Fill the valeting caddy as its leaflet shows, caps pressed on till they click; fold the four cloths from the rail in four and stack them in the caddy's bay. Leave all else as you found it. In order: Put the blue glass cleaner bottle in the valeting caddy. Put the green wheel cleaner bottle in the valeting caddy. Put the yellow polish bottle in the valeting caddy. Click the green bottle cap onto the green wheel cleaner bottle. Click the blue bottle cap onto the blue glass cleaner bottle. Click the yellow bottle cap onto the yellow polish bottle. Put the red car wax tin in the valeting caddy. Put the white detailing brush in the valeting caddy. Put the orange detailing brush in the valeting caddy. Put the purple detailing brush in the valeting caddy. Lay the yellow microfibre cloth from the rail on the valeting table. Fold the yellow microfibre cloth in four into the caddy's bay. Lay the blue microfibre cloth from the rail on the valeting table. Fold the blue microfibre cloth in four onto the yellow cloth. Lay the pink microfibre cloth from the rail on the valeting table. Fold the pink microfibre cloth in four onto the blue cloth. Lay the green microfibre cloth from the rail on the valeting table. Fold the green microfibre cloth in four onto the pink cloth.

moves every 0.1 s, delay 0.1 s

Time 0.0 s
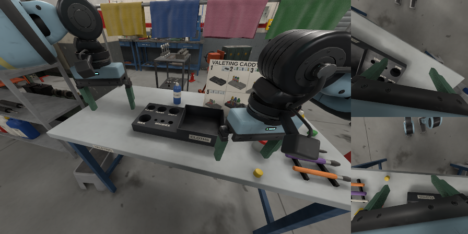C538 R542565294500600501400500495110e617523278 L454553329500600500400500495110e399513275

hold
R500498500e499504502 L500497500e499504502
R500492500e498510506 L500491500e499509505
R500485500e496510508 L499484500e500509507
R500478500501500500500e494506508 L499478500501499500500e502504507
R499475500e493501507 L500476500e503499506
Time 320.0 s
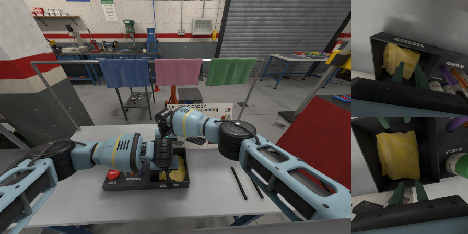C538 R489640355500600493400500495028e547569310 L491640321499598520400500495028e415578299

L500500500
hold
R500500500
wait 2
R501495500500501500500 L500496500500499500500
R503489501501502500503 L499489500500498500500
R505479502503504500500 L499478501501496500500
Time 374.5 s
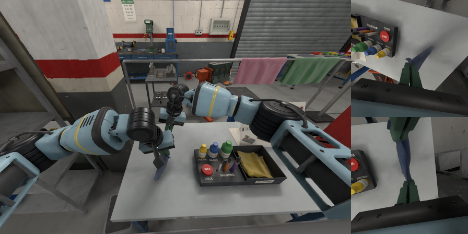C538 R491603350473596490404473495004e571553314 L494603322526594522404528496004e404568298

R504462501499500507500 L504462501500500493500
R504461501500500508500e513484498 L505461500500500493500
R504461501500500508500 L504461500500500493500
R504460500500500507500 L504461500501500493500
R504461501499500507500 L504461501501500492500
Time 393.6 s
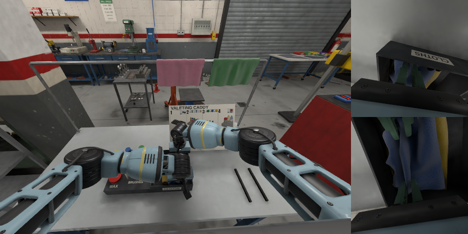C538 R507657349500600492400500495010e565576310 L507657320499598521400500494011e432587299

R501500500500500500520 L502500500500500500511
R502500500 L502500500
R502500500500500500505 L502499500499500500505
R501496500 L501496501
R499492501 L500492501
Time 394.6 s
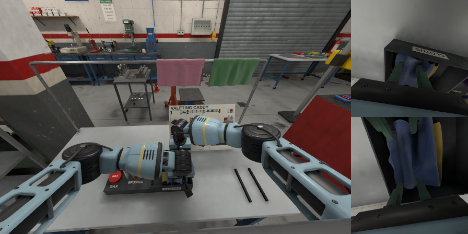C538 R507650349500600491400500495036e567572311 L507650319499598521400500494036e432583301

R485489501500500500493 L489489499500500500497
R482491501 L485491499
R481491501500500499490 L484491498500500500496
R479491501 L483491499
R479491501 L483491499
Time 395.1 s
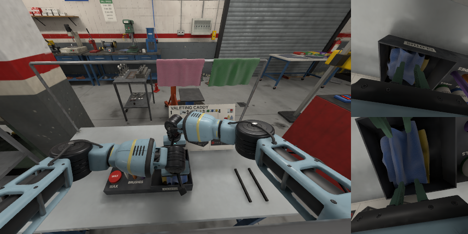C538 R499645349501600491400500495026e560570312 L501644319499598521400500494026e425580301

R483493501 L485493499
R488495501 L489495498
R493497501 L494497499
R497499500
hold
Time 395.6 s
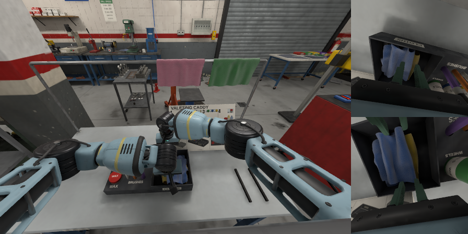C538 R491641350501600491400501494026e552569311 L494641318499598521400501494026e418578300

hold
hold
R502502500 L502502500e503497502
R504503500500500500512 L504504500500500500508
R508506500 L507506501
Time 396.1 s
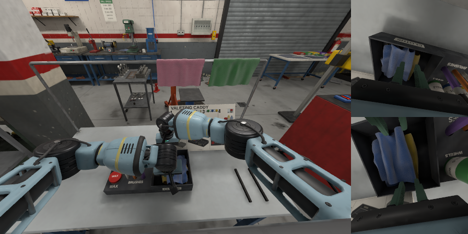C538 R492642350501600491400501495026e552569311 L495641318499598521400500494026e418578300

R510509500500500501522 L510509501500500500513
R512511499 L511511501
R512511499500500500507 L510511502500500500505
R510511499 L509510501
R508511499 L507510501
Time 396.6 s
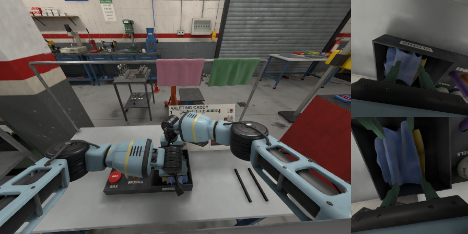C538 R497647349500600491400500494056e557571311 L500646319499598521400500494046e423580301

R505512500 L504511500
R501512500500500500503 L501512500500500500504
R498512500 L499511500
R496510499500500500504 L497510500500500500505
R496509500 L495510500
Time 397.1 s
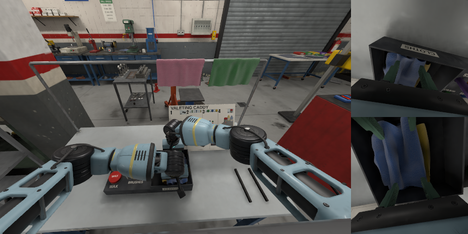C538 R498653349500600491400500495063e557574310 L501652319499598521400500494055e426584300

R496509500500500500503 L495509499500500500505
R495509500 L495508499
R495508499 L496508500
R496506500 L496507500
R497506500500500500504 L497506500500500500505
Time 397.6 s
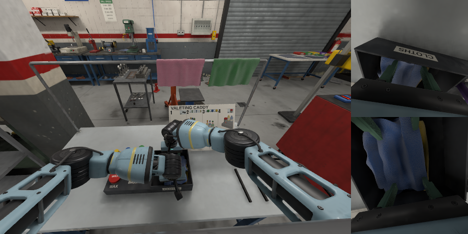C538 R496657349500600491400500495066e553577309 L499657319499598521400500494060e424586298

R497506500 L497505500
R498505500 L497505500
R499504500 L498504500
R499503500 L498503500
L499501500
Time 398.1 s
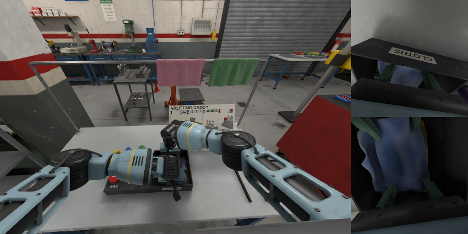C538 R495660349500600491400500495070e551578308 L497659319499598521400500494065e423587298

hold
hold
R500499500 L500498500
R500496500 L500496500
R500491500 L500491501e500492503
R500487500 L500487500
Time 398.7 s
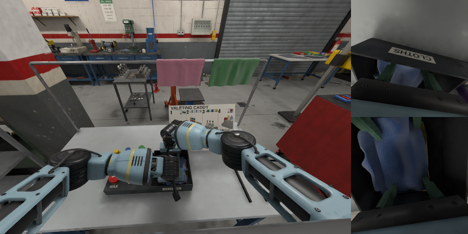C538 R495659349500600491400500495070e551578308 L497658319499598521400500494065e422587297

R500485500 L500485500
R500486500 L500486500
R501483501 L500484500
R501481501500500500496 L501483499
R502481502 L501481499
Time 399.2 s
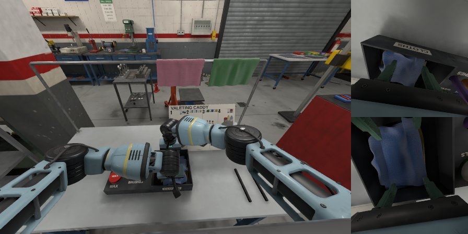C538 R495650349501600491400500495068e554574310 L497650319499598521400500494065e422583299

R503480504500500500496 L502479499500500500496
R504478504 L502478498
R504477504 L502478497e500487505
R504483503 L502482498
R503489503 L501489499
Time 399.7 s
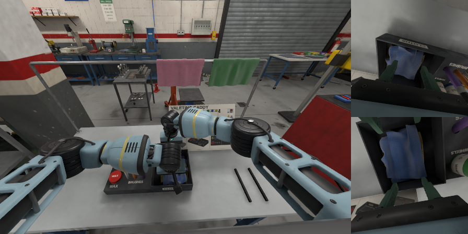C538 R497639351500600491400500494062e557568312 L498639318499598521400500494061e421577301

R501495501
L500499500
hold
hold
R500503499500500500496 L501502500500500500497
R501506497500500500489 L501506500500500500490
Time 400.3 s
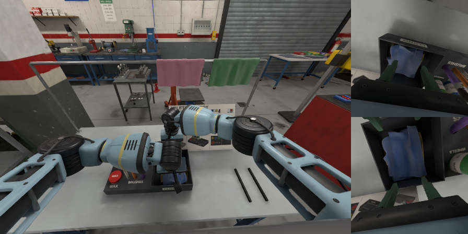C538 R497637352500600491400500494062e558566313 L498637318499598521400500494061e421576302

R503511495 L503511501
R505515493500500500494 L504515502500500500493
R506518492 L505518501
R506518492500500500493 L505518501500500500494
R505517492 L505517501
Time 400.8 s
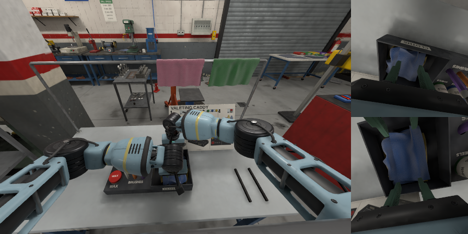C538 R499643349500600491400500494045e561569312 L500643318499598521400500494044e423579301

R505516492 L504516502
R504514495 L503514501
R502513497 L502513500
R501512498 L501511500
R500511499 L500510500500500500497
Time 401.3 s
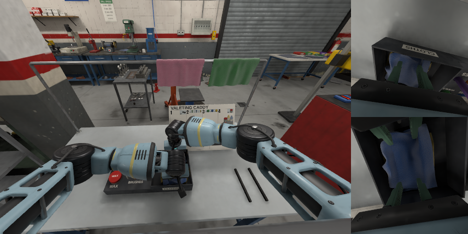C538 R501651346500600491400500494038e563573311 L502651319499598521400500494038e426584300

R500510500 L500510500e501502500
R500510500 L500510500
R500510500 L500509500
R500509500 L500508500
R500507500 L500507500
